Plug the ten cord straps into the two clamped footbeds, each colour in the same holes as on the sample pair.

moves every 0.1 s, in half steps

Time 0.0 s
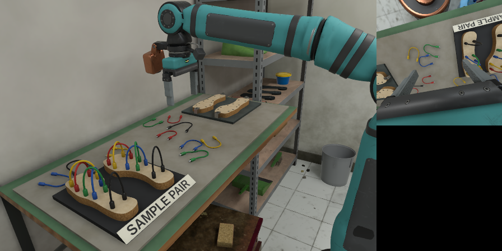C523 R494567452500600500441500419110

R501498499500500500460
R493498499500504500460
R477498498499508499460
R450498497499516499460
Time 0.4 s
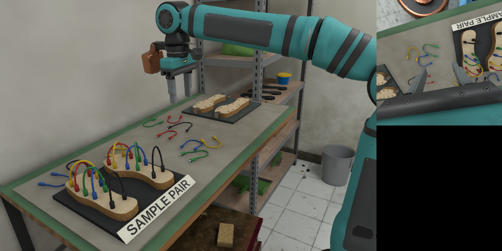C523 R491567452500600499439499421051

R424498496497526497477
R399500495496534496500
R384500494494538494500
R375502494494542494500
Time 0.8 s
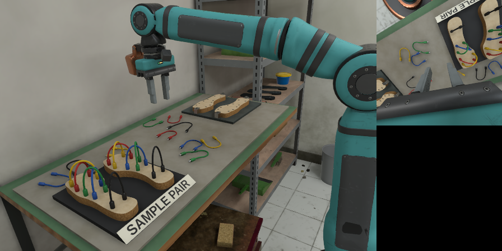C523 R473567452503600496424500435039

R374502493494544494500
R372504492494544497500
R372504492493542496500
R375510491491542497500
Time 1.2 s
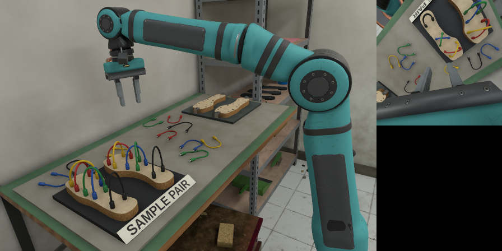C523 R450568451504600492409500458039

R378518494493540499500
R390536494493538499500
R402556495496532499500
R416578495496528499500
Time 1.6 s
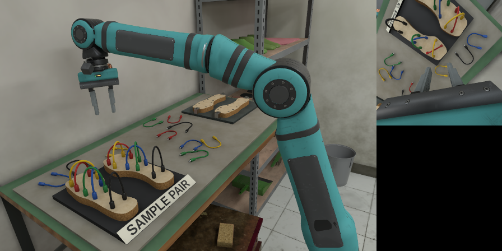C523 R431575450503599487402500479039

R428596497494524500500
R435606499494522500500
R438610501496520502500
R442606500497518500500
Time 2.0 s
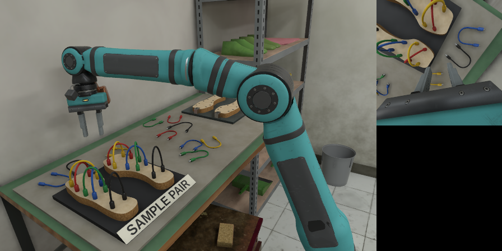C523 R419594450502599484400500492039

R450598500499516501500
R463582501499514501500
R476562499
R489538500
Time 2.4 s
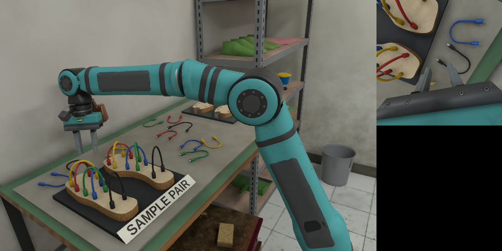C523 R412609450500599483400500499039

R496518499500502500500
hold
R503500500
hold
hold
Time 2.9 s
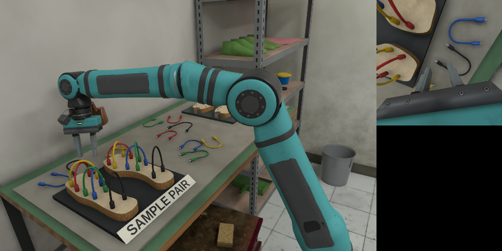C523 R411610450500599483400500500039

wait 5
R504496501
R504494501
hold
hold
hold
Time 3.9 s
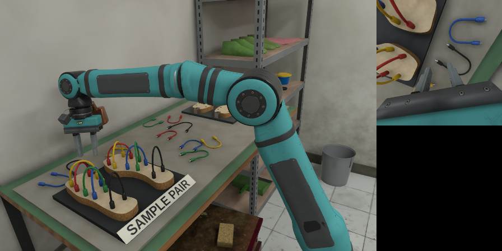C523 R412610450500599483400500500039

R503508500
R503522500499502501500
R501538501
R501548501500504500500
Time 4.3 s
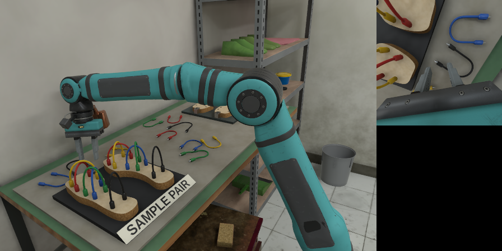C523 R412615451500598483400500501039

R501544501
R501536499
R501520501
R503510500
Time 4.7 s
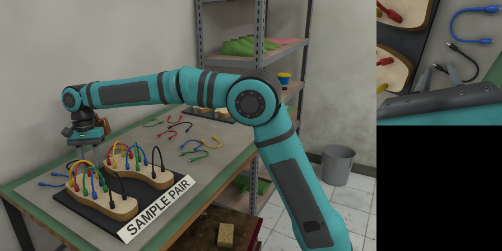C523 R411621450500599483400501502039

hold
hold
R501498501500500500461
hold
hold
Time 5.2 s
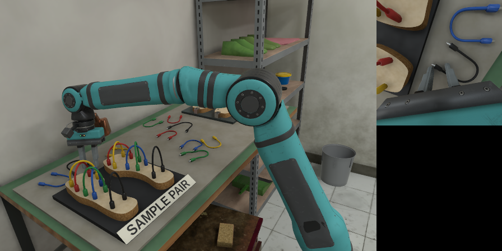C523 R411621451500599483400500502018

R503498500
hold
hold
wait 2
R503486500
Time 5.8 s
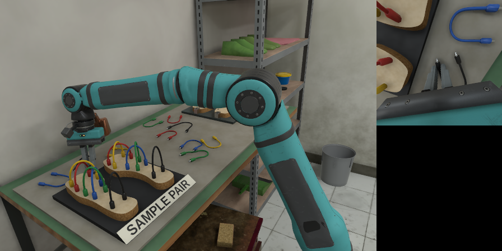C523 R411621451500599483400500502010

R504468501
R506436503
R510412507501502501500
R519398518504504501500
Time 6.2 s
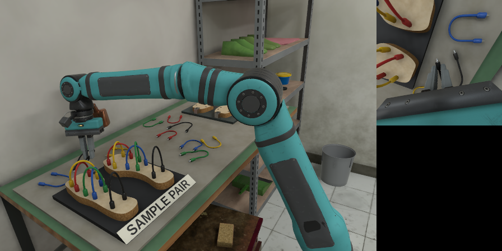C523 R412610451500599483400500503010

R533402535506506500500
R554424562511510500500
R571452588517514500500
R587476606521518498500
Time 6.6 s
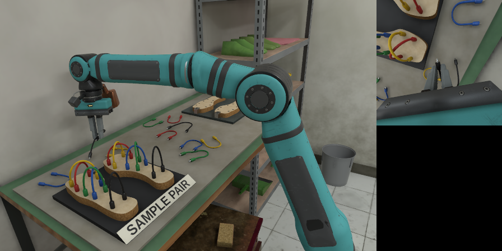C523 R421598462499600491400500509010

R596488617524520498500
R602494622525520497500
R603496624527520495500
R603498624525520494500
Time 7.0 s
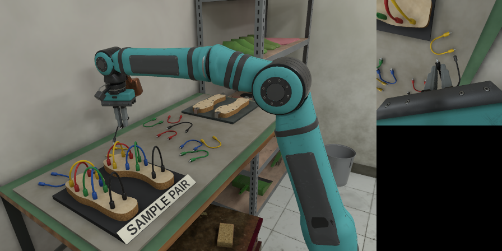C523 R439597483501600505402500521010

R603498624527520492500
R603498624527522492500
R602498622527522492500
R603496624525522491500
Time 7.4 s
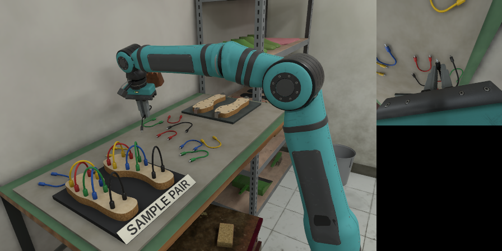C523 R456597505507598519406500534010

R605496622525520491500
R605496622525520488500
R603494621525520488500
R603496621525522488500
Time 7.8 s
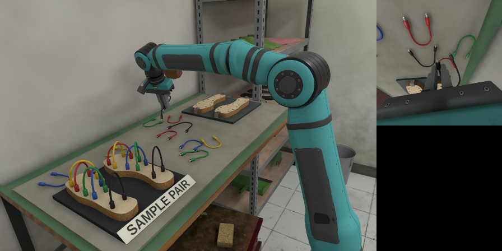C523 R475597526516594531411500545010

R603496621524522487500
R606496621524520487500
R606496621522520485500
R605494619524520484500
